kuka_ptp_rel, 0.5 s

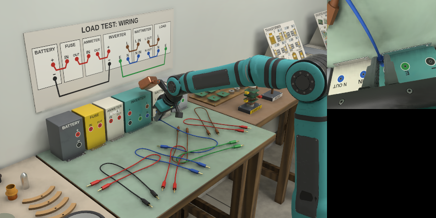R joints 21 4 108 3 34 -5, 754 -258 52, 52 -17 -84, 31 95 0, 11. Camera 106 1005 742, 40 -82 -42, -90 -44 0

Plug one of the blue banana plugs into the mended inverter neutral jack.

PTP_REL {A1 -0.19, A2 1.16, A3 -1.25, A4 -0.19, A5 0.08, A6 0.31}
GRIP(0.2)
